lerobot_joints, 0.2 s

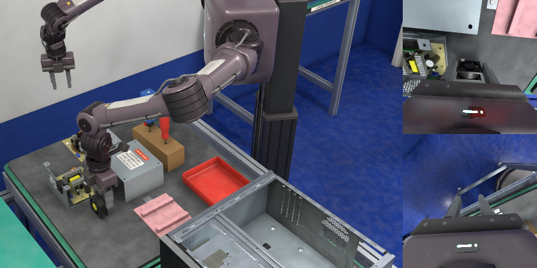R joints 98 17 -124 53 -69 25 34, 630 -204 118, -1 -1 -100, -100 -7 1, 41. L joints 99 55 -123 92 -63 4 -23, 489 336 58, 0 0 -100, -51 86 0, 59. Torso joints 751. Base. Camera 389 1519 1183, -12 -78 -61, -99 14 2
{"right_j1.pos": 98.3, "right_j2.pos": 16.7, "right_j3.pos": -123.8, "right_j4.pos": 52.8, "right_j5.pos": -69.2, "right_j6.pos": 24.8, "right_j7.pos": 34.3, "right_grip.pos": 37, "left_j1.pos": 98.7, "left_j2.pos": 54.7, "left_j3.pos": -123.2, "left_j4.pos": 91.6, "left_j5.pos": -63.4, "left_j6.pos": 4.2, "left_j7.pos": -23.1, "left_grip.pos": 54, "t1.pos": 750.8, "forward.pos": 0.0, "left.pos": 0.0, "turn_left.pos": 0.0}

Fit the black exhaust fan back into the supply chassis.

{"right_j1.pos": 98.3, "right_j2.pos": 16.7, "right_j3.pos": -123.8, "right_j4.pos": 52.9, "right_j5.pos": -69.2, "right_j6.pos": 24.8, "right_j7.pos": 34.3, "right_grip.pos": 37, "left_j1.pos": 101.7, "left_j2.pos": 55.8, "left_j3.pos": -122.0, "left_j4.pos": 93.3, "left_j5.pos": -67.0, "left_j6.pos": 5.1, "left_j7.pos": -22.8, "left_grip.pos": 45, "t1.pos": 750.9, "forward.pos": -0.1, "left.pos": 0.2, "turn_left.pos": 0.0}
